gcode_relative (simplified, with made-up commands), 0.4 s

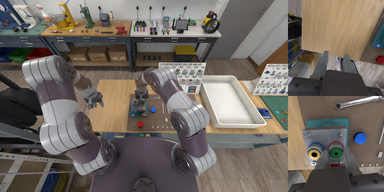R 460 19 148, -1 0 -100, 13 -99 0, 37. L 388 320 216, 2 0 -100, 4 -100 0, 37. Base. Head 0 55. Camera 15 2 861, 57 0 -82, 0 -100 0

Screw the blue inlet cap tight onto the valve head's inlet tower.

T1 G91 G1 X0.3 Y0.1 Z7.8
